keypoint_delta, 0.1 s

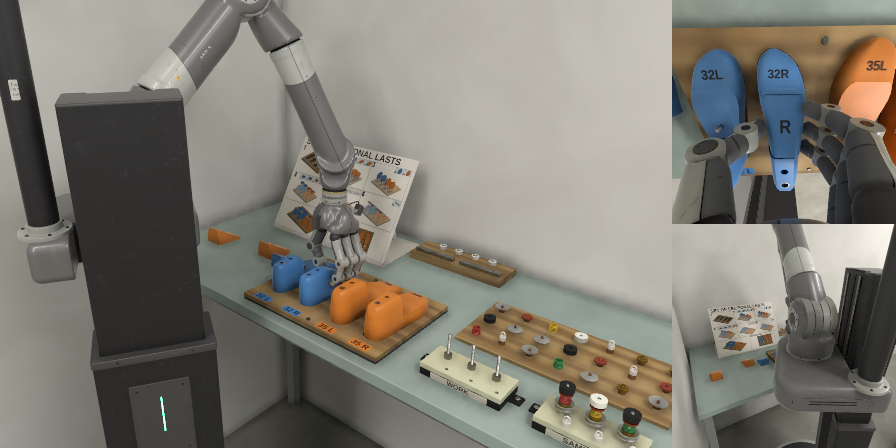R -5 646 1263, -2 100 -8, 70 -4 -71, 45, tips 0 -34 175, 30 30 176, 0 34 177, -30 33 177. Base. Camera 709, 0 38 92, 100 -1 0

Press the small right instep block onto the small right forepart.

R501512501506499491484501512t500519494i500490498m500489498r500489498
